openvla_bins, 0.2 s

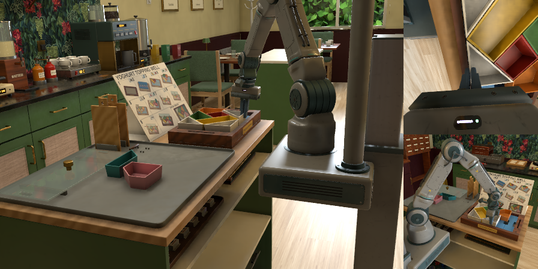R 173 -82 1744, -6 95 31, -92 -17 34, 3. Base. Camera 493, -4 -96 -28

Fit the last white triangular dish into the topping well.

128 134 130 128 128 128 0 128 128 128
